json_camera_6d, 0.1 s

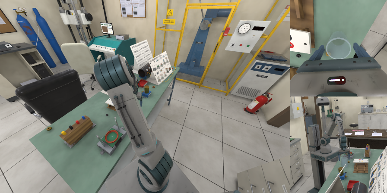R -86 65 802, 1 74 67, 99 7 -10, 97. Base. Camera 1528, 0 -75 -66
{"arm": {"position": [-0.086, 0.065, 0.802], "rotation": [0.123, -0.666, 0.736, 0.992, 0.073, -0.100], "gripper": 0.097}, "base": [0.000, 0.000, 0.000]}

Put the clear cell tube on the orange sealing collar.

{"arm": {"position": [-0.086, 0.065, 0.802], "rotation": [0.123, -0.666, 0.735, 0.992, 0.073, -0.100], "gripper": 0.068}, "base": [0.000, 0.000, 0.000]}
